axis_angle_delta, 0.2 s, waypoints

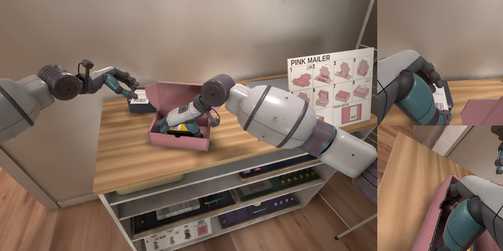R 716 71 18, 10 1 -99, 9 100 2, 119, tips 21 -17 150, 30 134 151, 6 135 152. L 852 270 142, 27 -71 -65, -96 -26 -10, 50, tips 21 -23 153, 30 -94 154, 6 -93 155. Base. Head 4 41. Camera 226 5 511, 75 5 -65, 7 -100 0

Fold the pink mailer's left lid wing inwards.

right position: 0.0 -0.2 -1.7; rotation: -0.93 0.37 0.05 3.7; gripper: 11.6; thumb: 0.0 0.2 0.1; index: 0.0 0.0 0.0; middle: 0.1 -0.8 0.3
left position: 2.9 -0.3 -1.1; rotation: -0.29 0.69 0.67 7.1; gripper: 5.1; thumb: 0.0 0.0 0.0; index: 0.0 0.0 0.0; middle: 0.0 0.0 0.0
head: 0.1 0.0
